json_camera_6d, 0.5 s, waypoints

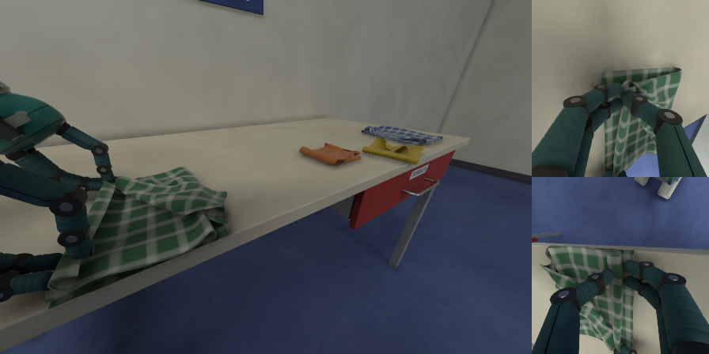R -199 77 169, 31 75 58, -79 54 -28, 12, tips 0 -16 145, 12 13 146, -12 12 146. L -297 5 317, 40 68 61, 76 -62 20, 0, tips 0 11 146, 12 -5 147, -12 -3 147. Base. Head 0 26. Camera 975, 0 -90 -44
{"right": {"position": [-0.199, 0.077, 0.169], "rotation": [0.527, 0.371, -0.765, -0.790, 0.545, -0.281], "gripper": 0.012, "thumb": [0.000, -0.016, 0.145], "index": [0.012, 0.013, 0.146], "middle": [-0.012, 0.012, 0.146]}, "left": {"position": [-0.297, 0.005, 0.317], "rotation": [-0.518, -0.383, 0.765, 0.755, -0.625, 0.199], "gripper": 0.000, "thumb": [0.000, 0.011, 0.146], "index": [0.012, -0.005, 0.147], "middle": [-0.012, -0.003, 0.147]}, "base": [0.000, 0.000, 0.000], "head": [0.000, 0.451]}

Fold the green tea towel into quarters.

{"right": {"position": [-0.200, 0.077, 0.169], "rotation": [0.522, 0.372, -0.768, -0.840, 0.381, -0.386], "gripper": 0.031, "thumb": [0.000, -0.025, 0.146], "index": [0.012, 0.024, 0.147], "middle": [-0.012, 0.024, 0.147]}, "left": {"position": [-0.297, 0.005, 0.316], "rotation": [-0.518, -0.383, 0.765, 0.756, -0.622, 0.201], "gripper": 0.000, "thumb": [0.000, -0.002, 0.141], "index": [0.012, 0.003, 0.143], "middle": [-0.012, 0.007, 0.143]}, "base": [0.000, 0.000, 0.000], "head": [0.000, 0.451]}
